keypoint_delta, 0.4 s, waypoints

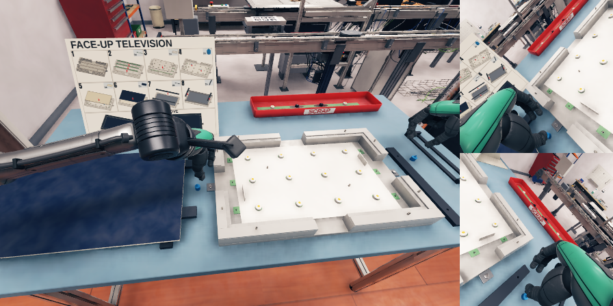R 528 366 417, 0 100 0, -48 0 88, 27, tips 15 26 125, 24 68 126, 7 68 126, -10 41 66, -21 39 60. L -55 366 304, 1 100 0, -21 0 -98, 27, tips 15 -26 124, 23 -68 125, 6 -68 125, -10 -41 66, -21 -39 60. Base. Head -6 40. Camera 446, 1 72 70, 100 -1 0

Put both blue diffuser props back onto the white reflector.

R531514504490500491511501508t500500500i500501500m500500500r500500500l500500500 L480515505511499503486499495t500500500i500500500m500500500r500500500l500500500 B500500500 E500499
